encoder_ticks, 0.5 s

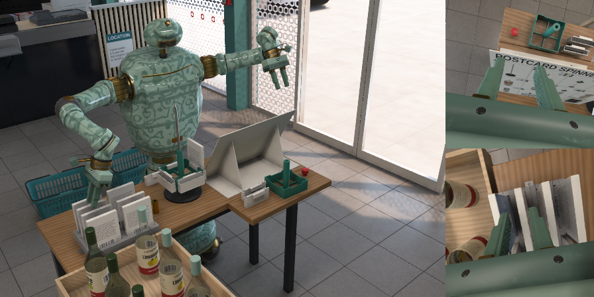R joints 116 61 -113 71 -134 104 67, 549 -569 954, 1 -38 -93, -100 -1 0, 26. L joints 115 63 -72 110 -135 121 5, 521 320 1141, 46 0 -89, 0 -100 0, 40. Torso joints 264. Base. Camera 1816 -949 1772, -72 52 -46, 60 80 -3
3369,2741,757,2856,519,3232,2811,26,3353,2761,1233,3303,506,3427,2099,40,264,0,0,2048

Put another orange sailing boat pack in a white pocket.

3346,2746,763,2869,518,3212,2838,26,3354,2760,1233,3303,506,3428,2100,40,264,0,0,2048
